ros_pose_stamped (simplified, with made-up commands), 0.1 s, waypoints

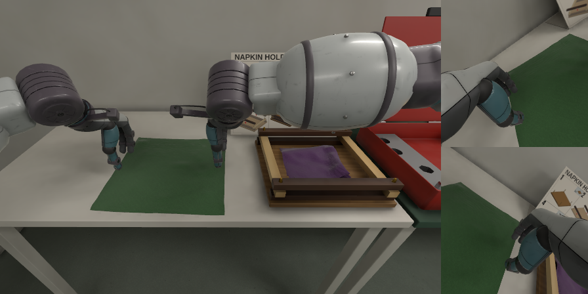R 744 6 74, 1 1 -100, 100 0 1, 52, tips 22 22 153, 30 94 155, 6 94 154. L 743 277 66, 0 0 -100, -100 0 0, 52, tips 22 -22 153, 30 -94 155, 6 -95 154. Base. Head 0 35. Camera 269 0 432, 81 0 -58, 0 -100 0
right_pose: {position: {x: 0.7436, y: 0.0062, z: 0.0741}, orientation: {x: 0.707, y: 0.707, z: 0.006, w: 0.001}}
right_gripper: {position: 0.0523}
right_thumb: {thumb_x: 0.0215, thumb_y: 0.0216, thumb_z: 0.1534}
right_index: {index_x: 0.0300, index_y: 0.0944, index_z: 0.1545}
right_middle: {middle_x: 0.0061, middle_y: 0.0942, middle_z: 0.1541}
left_pose: {position: {x: 0.7432, y: 0.2774, z: 0.0663}, orientation: {x: 0.706, y: -0.708, z: 0.000, w: 0.002}}
left_gripper: {position: 0.0522}
left_thumb: {thumb_x: 0.0216, thumb_y: -0.0217, thumb_z: 0.1534}
left_index: {index_x: 0.0301, index_y: -0.0940, index_z: 0.1547}
left_middle: {middle_x: 0.0059, middle_y: -0.0947, middle_z: 0.1544}
base: {forward: 0.0000, left: 0.0000, turn_left: 0.000}
head: {pan: -0.001, tilt: 0.619}

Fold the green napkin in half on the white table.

right_pose: {position: {x: 0.7445, y: 0.0100, z: 0.0591}, orientation: {x: 0.707, y: 0.707, z: 0.005, w: 0.000}}
right_gripper: {position: 0.0534}
right_thumb: {thumb_x: 0.0216, thumb_y: 0.0217, thumb_z: 0.1534}
right_index: {index_x: 0.0300, index_y: 0.0945, index_z: 0.1546}
right_middle: {middle_x: 0.0061, middle_y: 0.0941, middle_z: 0.1540}
left_pose: {position: {x: 0.7482, y: 0.2824, z: 0.0543}, orientation: {x: 0.704, y: -0.710, z: -0.003, w: 0.004}}
left_gripper: {position: 0.0524}
left_thumb: {thumb_x: 0.0215, thumb_y: -0.0211, thumb_z: 0.1533}
left_index: {index_x: 0.0300, index_y: -0.0943, index_z: 0.1540}
left_middle: {middle_x: 0.0058, middle_y: -0.0950, middle_z: 0.1541}
base: {forward: 0.0005, left: -0.0001, turn_left: 0.000}
head: {pan: 0.017, tilt: 0.620}
